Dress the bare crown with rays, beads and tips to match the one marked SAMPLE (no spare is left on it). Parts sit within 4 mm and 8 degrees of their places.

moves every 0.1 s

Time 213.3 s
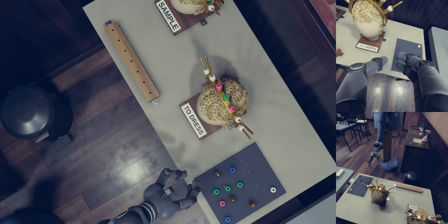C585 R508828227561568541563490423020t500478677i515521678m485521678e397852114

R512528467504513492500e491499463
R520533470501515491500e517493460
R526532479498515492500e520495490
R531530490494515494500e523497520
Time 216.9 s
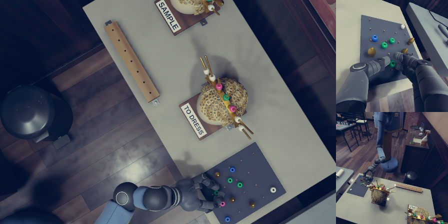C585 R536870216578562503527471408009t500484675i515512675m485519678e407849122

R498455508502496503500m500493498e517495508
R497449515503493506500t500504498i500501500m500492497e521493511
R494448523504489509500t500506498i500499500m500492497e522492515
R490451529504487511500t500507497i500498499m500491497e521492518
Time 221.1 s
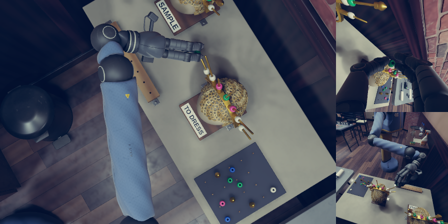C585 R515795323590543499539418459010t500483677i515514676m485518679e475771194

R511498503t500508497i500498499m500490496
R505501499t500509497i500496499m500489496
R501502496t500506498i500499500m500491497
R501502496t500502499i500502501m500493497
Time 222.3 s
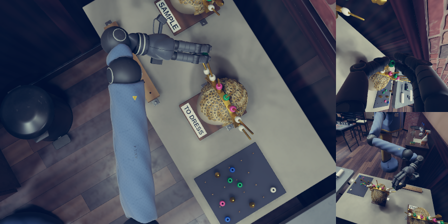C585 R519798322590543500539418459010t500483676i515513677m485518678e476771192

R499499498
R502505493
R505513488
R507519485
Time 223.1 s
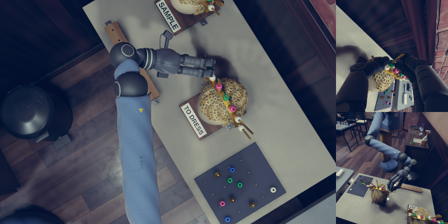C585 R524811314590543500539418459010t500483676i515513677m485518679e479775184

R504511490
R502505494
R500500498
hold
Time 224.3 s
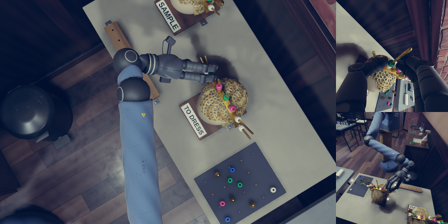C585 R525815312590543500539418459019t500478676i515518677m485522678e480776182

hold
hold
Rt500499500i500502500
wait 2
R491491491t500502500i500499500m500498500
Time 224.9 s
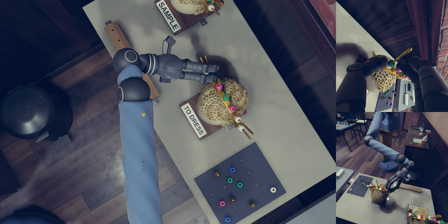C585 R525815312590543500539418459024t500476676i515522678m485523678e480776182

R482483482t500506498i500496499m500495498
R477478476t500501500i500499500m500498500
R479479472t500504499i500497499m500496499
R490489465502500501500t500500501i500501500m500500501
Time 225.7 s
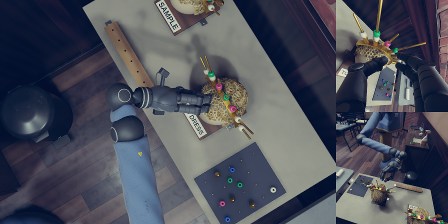C585 R521810287588548505545424454020t500478677i515521678m485520678e490778156

R515509466505499502500e508502464
R514508469504499503500e505505467
R515509470504500503500
R516511471504500502500
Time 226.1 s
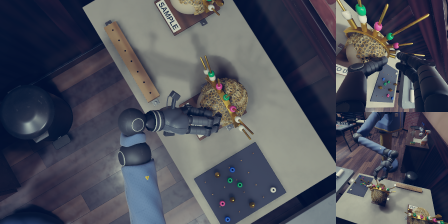C585 R527815274585552510549429449020t500478677i515521678m485521678e493779140

R517512470505499502500
R518511470505499502500
R521514466505499503500
R525516464506499503500
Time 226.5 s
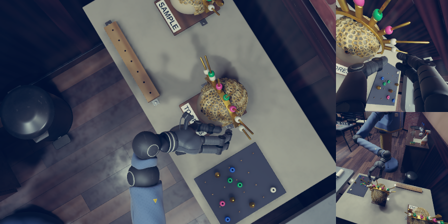C585 R535821262582555516554436446020t500478677i515521678m485521678e488790124

R528519461507499503500e462550452
R531520461507499503500e459547454
R533521462507499504500e457544461
R534523464508498504500e451546472
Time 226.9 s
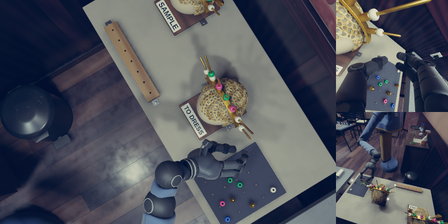C585 R548829246578558522558445441020t500478677i515521678m485521678e471810105

R535523466508498504500e447546485
R536526466508498504500e447545496
R537525468508498504500e454537505
R538526469508498504500e463528510
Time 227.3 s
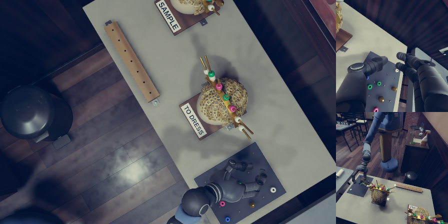C585 R564840232573561531563455437020t500478677i515521678m485521678e450828102

R539526470508498505500e474518513
R538527471508498505500
R535528474507498504500
R527531480506499503500
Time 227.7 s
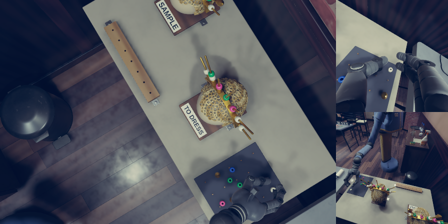C585 R581852220568562539568467435020t500478677i515521678m485521678e442834107

R517529487504499502500
R507525494e501500502
R501517498501500501500e502499500
R499507500
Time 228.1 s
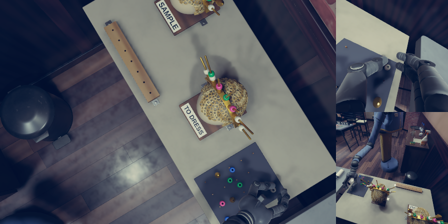C585 R586863217567562542569471434020t500478677i515521678m485521678e441834107

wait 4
R499498499
hold
hold
R500505499500500499500
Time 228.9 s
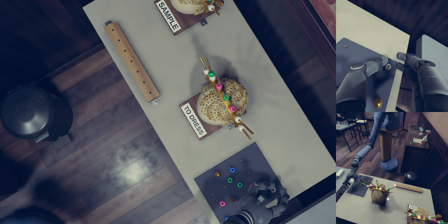C585 R586864217566562542569471434020t500478677i515521678m485521678e441834107

R500512499
R500514499
R499511499
R499509499
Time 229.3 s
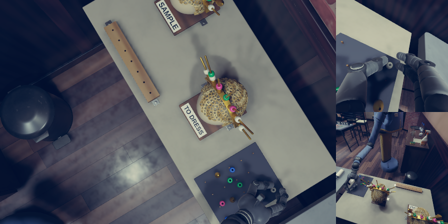C585 R586869217567561542569470434020t500478677i515521678m485521678e440835107

R499507499
R499503499
hold
hold
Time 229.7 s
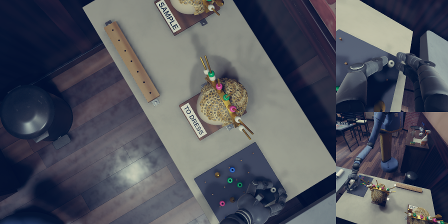C585 R586872217567561542569470434020t500478677i515521678m485521678e440835107

Rt500505500i500496500m500494500
hold
Rt500505500i500495500
Rt500502499i500499500m500498499
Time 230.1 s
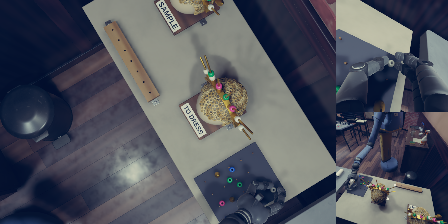C585 R586872217567561542569470434013t500481677i515517678m485518679e440835107

Rt500506497i500497498m500494497
Rt500510495i500495497m500491496
R499491500i500494498
R499478500t500509497i500495499m500489497
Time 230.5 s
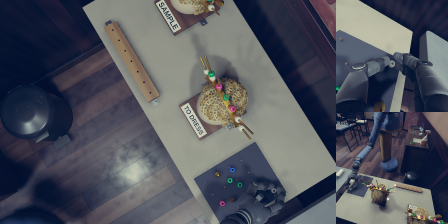C585 R586870217567561542569470434009t500484675i515512675m485518678e440835107

R494464504m500489496e505497502
R486456510m500488496e504498503
R477455516499501500500t500508497m500487495e500500506
R471459521e498502509
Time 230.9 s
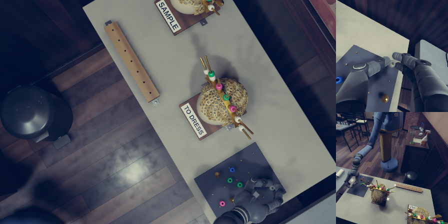C585 R581855221567561541568470433007t500484675i515510675m485519679e440835108

R467463525499502500500
R466464526
R466464527499502499500
R466463527e507497509
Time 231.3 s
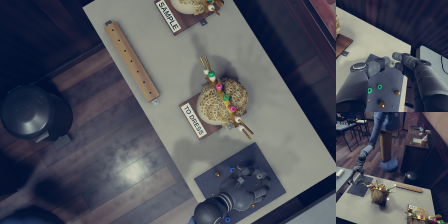C585 R565839233569562538566469432007t500484675i515509675m485518678e439836111

R467463528500502499500e511495510
R468463528500502500500e513493513
R469463529499502500500
R469462529
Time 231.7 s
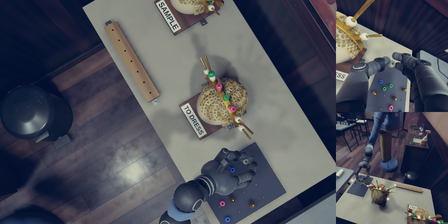C585 R552824245570562536564468430007t500484675i515509675m485518678e445832114

R470463529499501500500
R470463530499502500500
R472462530
R472463531500502500500
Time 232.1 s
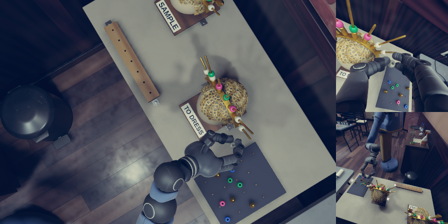C585 R540810257571562534562467429007t500484675i515509675m485518678e455825121

R472462532
R473462532499501500500
R474462532499501500500
R475462533499502500500
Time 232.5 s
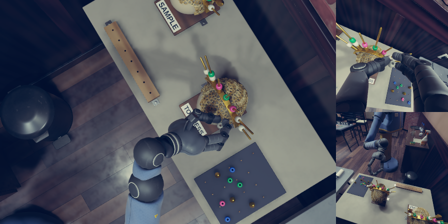C585 R529795271572562531560466428007t500484675i515509675m485518678e467815133

R476464531
R478466528499501500500
R481472523500501500500e503488533
R486478517
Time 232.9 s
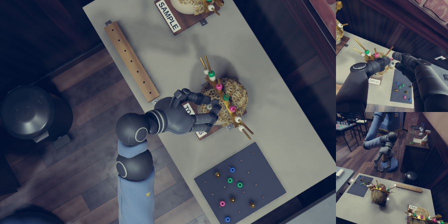C585 R521783282574561529558465427007t500484675i515509675m485518678e473805147

R491487510i500499500m500486495
hold
hold
hold
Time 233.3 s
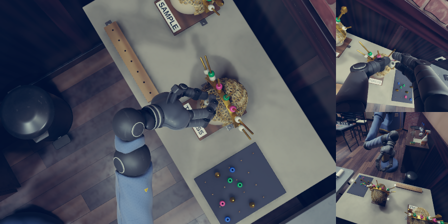C585 R520781284573562529559465427007t500484675i515509675m485518678e473804151

hold
hold
Rt500507498i500501500
hold
hold
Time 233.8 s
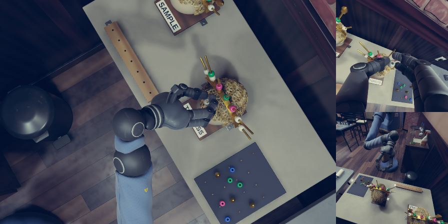C585 R520781284573562529559465427007t500483676i515509675m485517678e473805151

R510498504
R521499508t500507497m500489496
R529500511i500501500
R529500511t500507498
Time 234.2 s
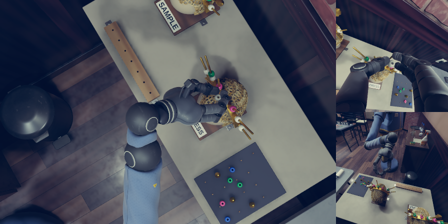C585 R530781288573562529559465427008t500483676i515510675m485517678e472804154

R525499510
R519499507501500499500
R511500504t500507497
R504501501m500490496
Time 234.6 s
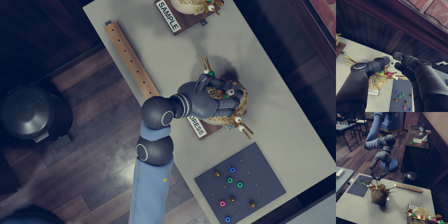C585 R537782291573561529558465427008t500483677i515510675m485517678e473802157

R499503499
R499504499t500506498i500501501
R499504499
R499504499t500507497m500489496
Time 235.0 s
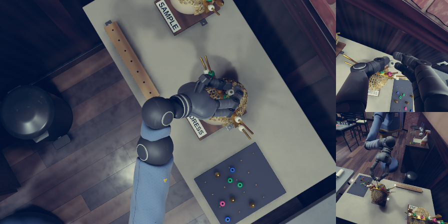C585 R537784291573561529558465427009t500483677i515511676m485517678e473803156

R499504498i500499500
R499504498i500499500m500490497
hold
hold
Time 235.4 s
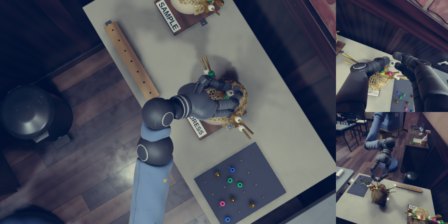C585 R537786291573561530558465427008t500483676i515510676m485517678e473803155

hold
R498508499t500506498i500501500
R498518499
R499525499
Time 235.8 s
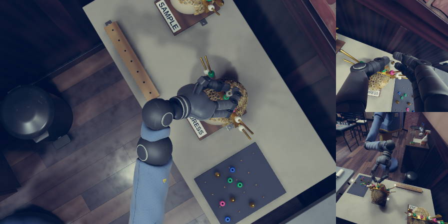C585 R537792291573561529558465427009t500483677i515511676m485517678e473804153

R500526499m500491497
R499528499
R498526499
R499520499
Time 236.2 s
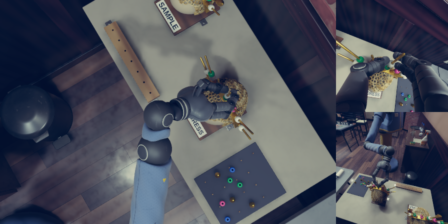C585 R537802291573561529558465427009t500483677i515511676m485517678e472806150

R499515499
R498507499
R498501499
hold
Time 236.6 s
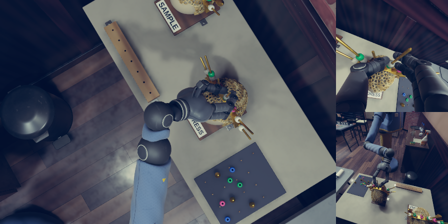C585 R537807291573561530558465427009t500483677i515511676m485517678e472806148

hold
Rt500503499m500495499
Rt500499500m500499500
Rt500498500i500502500m500501500
Rt500497500i500503500m500503500
